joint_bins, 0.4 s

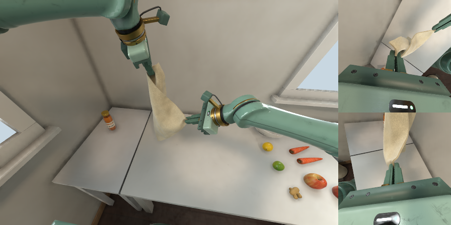R joints 80 44 -79 121 80 -55 9, 469 -24 325, 37 68 -64, 92 -19 33, 3. L joints 131 36 -102 101 125 -90 19, 521 131 503, 46 -12 -88, -86 -31 -40, 4. Torso joints 371. Base. Head 8 42. Camera 138 12 660, 74 10 -67, 14 -99 0

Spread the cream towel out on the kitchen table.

138 130 125 127 134 112 130 9 128 130 120 128 125 139 170 0 128 128 128 128 128 128
